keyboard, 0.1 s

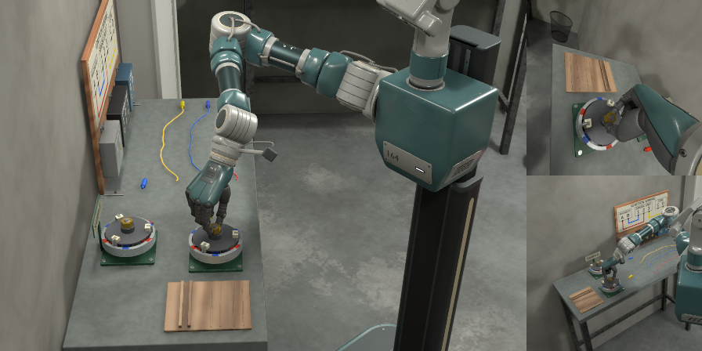R -98 981 1281, 1 100 0, -57 1 -82, 8, tips 15 30 124, 16 61 125, 7 44 71, -10 40 62, -21 39 56. Base. Camera 1063, 0 55 83, 100 -1 0

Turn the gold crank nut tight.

> e11 x8
